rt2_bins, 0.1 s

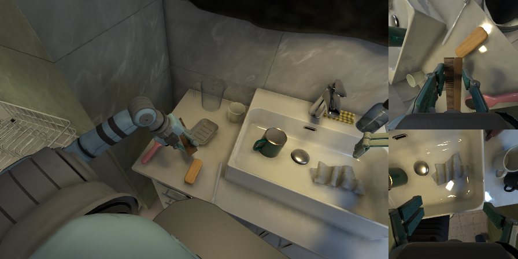R 553 -212 207, 0 0 -100, 0 -100 0, 120. L 366 284 91, 40 -29 -87, -75 44 -49, 38. Camera 81 45 642, 50 37 -78, 59 -81 0

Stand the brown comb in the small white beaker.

0 128 128 128 128 128 128 0 135 126 133 120 127 139 184
